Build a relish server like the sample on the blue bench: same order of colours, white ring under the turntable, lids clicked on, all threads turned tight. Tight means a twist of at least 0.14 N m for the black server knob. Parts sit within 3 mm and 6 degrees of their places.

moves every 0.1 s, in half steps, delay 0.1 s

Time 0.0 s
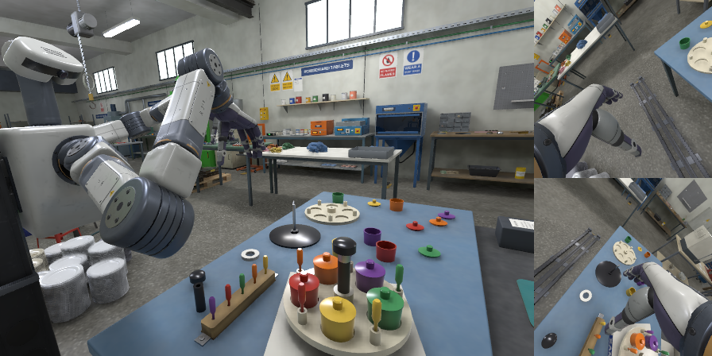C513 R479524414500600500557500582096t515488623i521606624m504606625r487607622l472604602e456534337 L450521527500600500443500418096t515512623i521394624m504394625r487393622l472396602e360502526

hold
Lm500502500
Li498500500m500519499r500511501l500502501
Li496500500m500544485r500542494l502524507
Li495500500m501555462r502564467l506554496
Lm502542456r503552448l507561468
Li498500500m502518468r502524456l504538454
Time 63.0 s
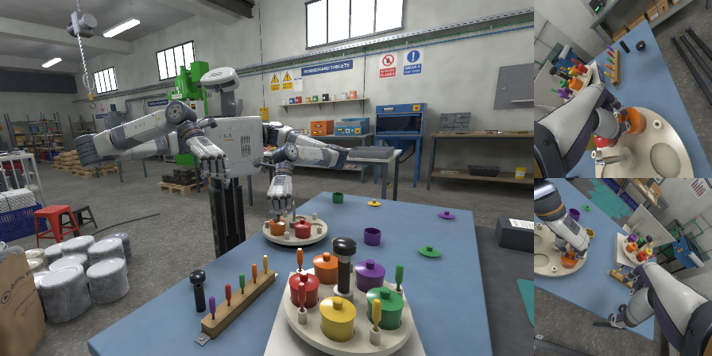C513 R459545431500600500580500440047t515504624i515589625m506543574r490540566l478539560e360520454 L503581449502600497529502596003t515466624i516441625m507455563r490457556l478458551e571547529

Lt500504500i500496500
Lt500510500i499489500m500500502r500501502l500501501
L500496500t500511500i499486500m500503504r501504504l501502505
L500470500500502500500i499491500m500500505r500501505l500501503
L503442503500504500500m499500506r500501503l501501506
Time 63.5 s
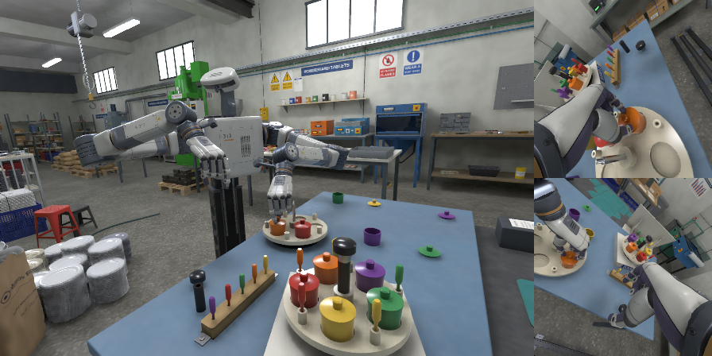C513 R460545431500600500580500440047t515504624i515589625m506543574r490540566l478539560e360520454 L503581450502600497529502596017t515476624i515431626m507456565r490458558l478459553e571546529

L518424513500508500500t500501500m499500506r500499504l501501504
L541424527500512500500m500500506
L566442545500516500500m500501503r500499503l500500502
L581470558501518501500m500500502r500500502l500500501
L591492562501518501500
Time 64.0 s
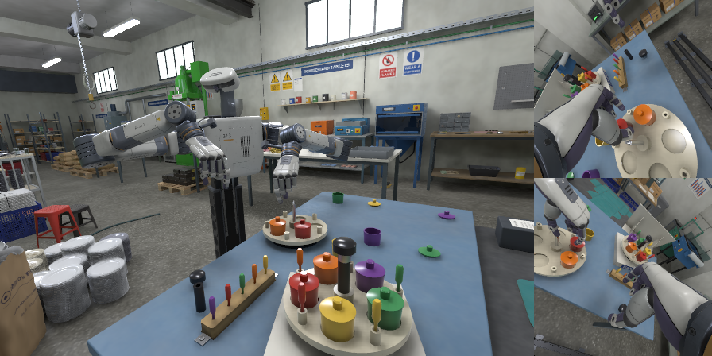C513 R459545431500600500580500440047t515504624i515589625m506543574r490540566l478539560e360520454 L511565455502600497537502593022t515479624i515427626m506457573r490459563l479461559e577538535

L591508562503518500500r500501501e545494601
L592516564503518500500r500501501
L590518564501516501500
L590522564501516501500
L591522562501518499500
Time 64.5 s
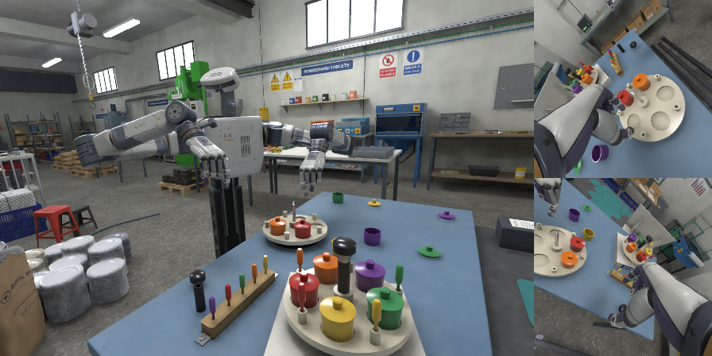C513 R459545431500600500580500440047t515504624i515589625m506543574r490540566l478539560e360520454 L535566472501600498552502586022t515479624i515427626m506457574r490460565l479461559e588537562

L590522561501518499500
L590520561501516501500
L591522562501516501500
L591520562501518499500
L590522564501518499500e496478559
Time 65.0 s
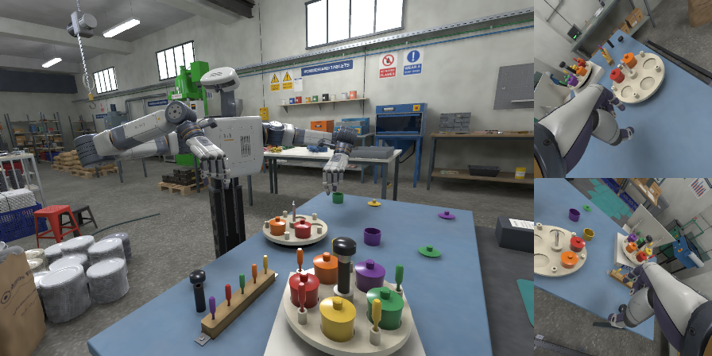C513 R459545431500600500580500440047t515504624i515589625m506543574r490540566l478539560e360520454 L561572490500600498565501576022t515479624i515427626m506457574r490460566l479461559e590535589

L591522562503518500500
L591520562503518500500
L591520562500518500500
L590520561500516500500
L590522564501518499500
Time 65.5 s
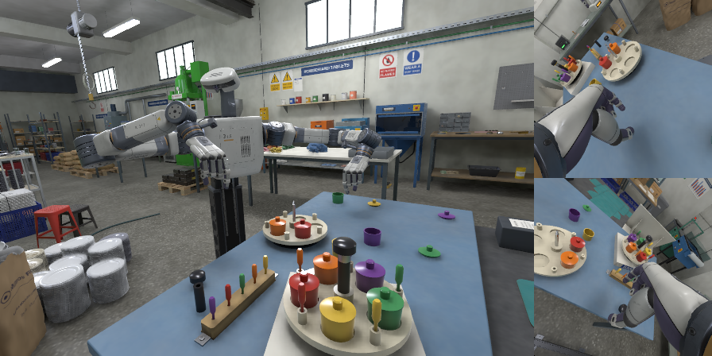C513 R459545431500600500580500440047t515504624i515589625m506543574r490540566l478539560e360520454 L583577505500600499576501565022t515479624i515427626m506457574r490460566l479461559e589531598

L590522564501518499500
L590522561501518499500
L588526559501516499500
L581530555503516500500
L559532540503512500500
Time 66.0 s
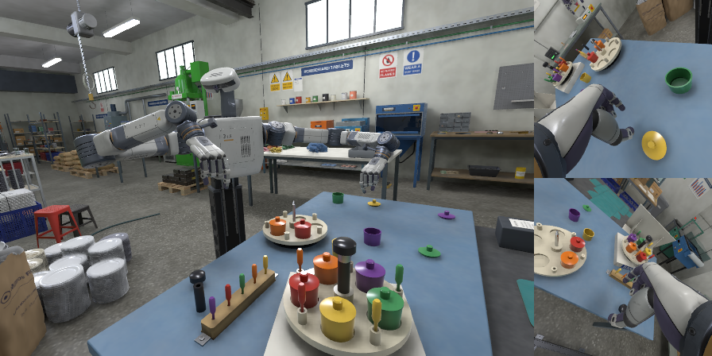C513 R459545431500600500580500440047t515504624i515589625m506543574r490540566l478539560e360520454 L607583522500600499585501553022t515479624i515427626m506457574r490460566l479461559e588532601

L534532523501508499500
L515526510
L504516501
hold
L500502500
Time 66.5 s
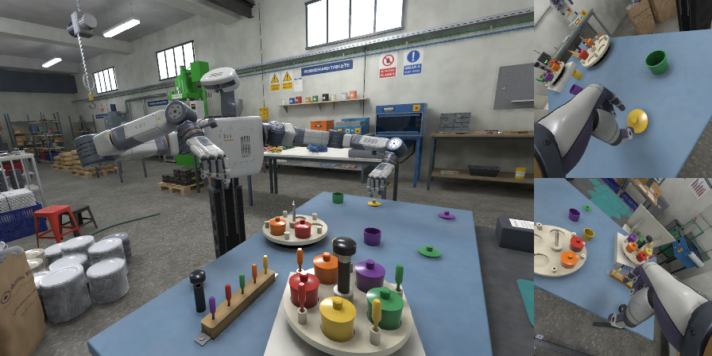C513 R459545431500600500580500440047t515504624i515589625m506543574r490540566l478539560e360520454 L616590528500600499588500547022t515479624i515427626m506457574r490460566l479461559e588534598

hold
hold
L496512501t500495500i500506500e500494503
L493526504
L496532504t500495500i500506500
L497530503t500496500i500506500
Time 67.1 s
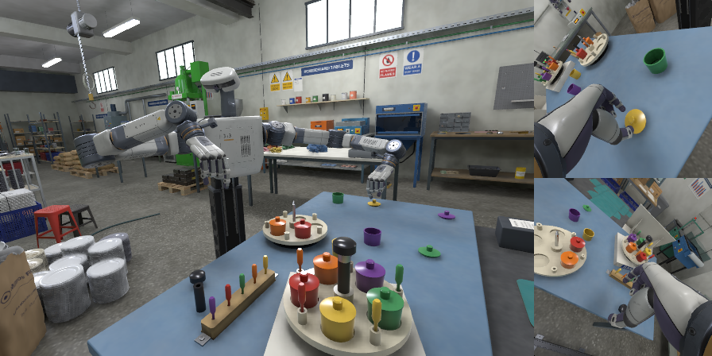C513 R459545431500600500580500440047t515504624i515589625m506543574r490540566l478539560e360520454 L615593528500600500588500547017t515476624i515431626m506457574r490460566l479461559e588534598

L500520500t500496500i500506500
L500512500t500496500i501507500
Lt500496500i501507500
Lt500496500i501507500
L500500500t500496500i501507500
